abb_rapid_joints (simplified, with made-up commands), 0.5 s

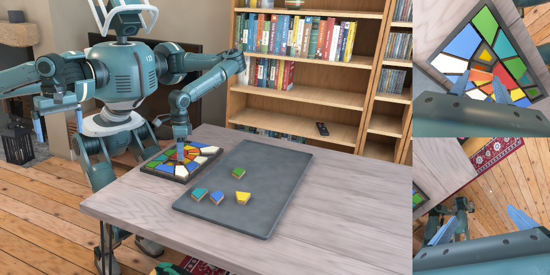R joints 124 96 -100 136 -74 109 -137, 260 -362 207, 0 0 -100, 0 -100 0, 110. L joints 100 18 -111 113 -88 71 -31, 357 26 57, 0 1 -100, -83 55 0, 51. Torso joints 261. Base. Camera 1280 -700 621, -67 63 -39, 67 74 2
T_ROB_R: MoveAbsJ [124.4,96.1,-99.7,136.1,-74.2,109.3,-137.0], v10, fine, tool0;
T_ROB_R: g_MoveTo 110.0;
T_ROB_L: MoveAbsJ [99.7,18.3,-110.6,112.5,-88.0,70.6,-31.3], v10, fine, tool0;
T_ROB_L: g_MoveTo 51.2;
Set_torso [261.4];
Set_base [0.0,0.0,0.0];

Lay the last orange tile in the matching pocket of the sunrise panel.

T_ROB_R: MoveAbsJ [124.6,96.0,-99.4,135.9,-73.8,109.6,-136.9], v10, fine, tool0;
T_ROB_L: MoveAbsJ [99.7,17.4,-110.7,112.1,-88.1,69.7,-34.0], v20, fine, tool0;
T_ROB_L: g_MoveTo 41.4;
Set_torso [259.4];
Set_base [-0.2,0.2,0.0];
